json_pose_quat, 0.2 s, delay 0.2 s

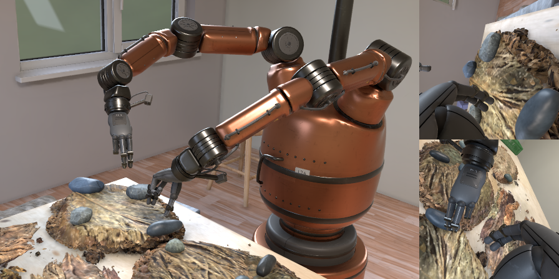R 646 -184 195, -4 3 -100, 57 82 0, 60, tips 13 3 105, 20 76 106, 5 75 105, -9 33 56. L 644 -59 107, 38 -7 -92, 20 98 1, 60, tips 13 -3 105, 20 -76 106, 5 -75 105, -9 -34 56. Camera 1398 779 697, -70 -63 -34, -68 73 5
{"right": {"position": [0.646, -0.184, 0.195], "rotation": [0.025, -0.301, -0.953, -0.007], "gripper": 0.060, "thumb": [0.013, 0.003, 0.105], "index": [0.020, 0.076, 0.106], "middle": [0.005, 0.075, 0.105], "ring": [-0.009, 0.033, 0.056]}, "left": {"position": [0.644, -0.059, 0.107], "rotation": [0.196, 0.097, 0.976, -0.017], "gripper": 0.060, "thumb": [0.013, -0.003, 0.105], "index": [0.020, -0.076, 0.106], "middle": [0.005, -0.075, 0.105], "ring": [-0.009, -0.034, 0.056]}}

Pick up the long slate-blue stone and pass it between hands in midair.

{"right": {"rotation": [0.024, -0.302, -0.953, -0.007], "gripper": 0.061, "middle": [0.005, 0.076, 0.105], "ring": [-0.009, 0.034, 0.056]}, "left": {"position": [0.636, -0.054, 0.092], "gripper": 0.042, "thumb": [0.013, -0.011, 0.105], "index": [0.020, -0.072, 0.106], "middle": [0.005, -0.070, 0.105], "ring": [-0.009, -0.034, 0.055]}}
